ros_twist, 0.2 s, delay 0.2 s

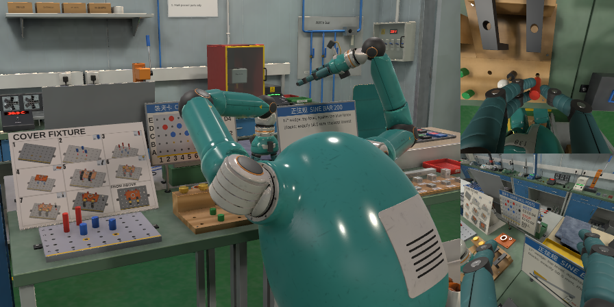R 405 -424 403, 88 21 -42, 28 -96 11, 126, tips 0 -75 146, 12 74 147, -12 74 147. L 388 -183 100, 0 0 -100, -33 -94 0, 5, tips 0 12 144, 12 -10 146, -12 -11 146. Base. Camera -642 956 547, 70 -67 -23, -70 -72 -1

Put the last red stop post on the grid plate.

right_twist: {linear: {x: 0.000, y: 0.000, z: 0.000}, angular: {x: 0.00, y: 0.00, z: 0.00}}
right_gripper: {position: 0.126}
right_thumb: {thumb_x: 0.000, thumb_y: 0.000, thumb_z: 0.000}
right_index: {index_x: 0.000, index_y: 0.000, index_z: 0.000}
right_middle: {middle_x: 0.000, middle_y: 0.000, middle_z: 0.000}
left_twist: {linear: {x: 0.096, y: 0.160, z: 0.102}, angular: {x: 0.00, y: 0.00, z: 0.00}}
left_gripper: {position: 0.000}
left_thumb: {thumb_x: 0.000, thumb_y: 0.000, thumb_z: 0.000}
left_index: {index_x: 0.000, index_y: 0.005, index_z: -0.005}
left_middle: {middle_x: 0.000, middle_y: 0.000, middle_z: 0.000}
cmd_vel: {linear: {x: 0.000, y: 0.000}, angular: {z: 0.00}}
